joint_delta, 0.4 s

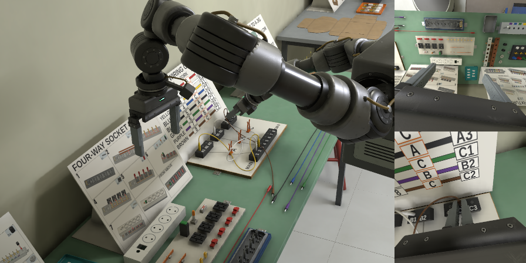R joints 66 25 -94 45 -19 -9 -89, 795 -295 55, 70 14 -70, 20 -98 0, 8. L joints 150 51 -142 103 -83 32 127, 450 470 429, 0 0 -100, 0 100 0, 110. Torso joints 799. Base. Camera -252 1170 998, 56 -67 -49, -78 -62 -5

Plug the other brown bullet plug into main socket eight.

R503504500510494494502515 L500500500501500500501500 B500500500
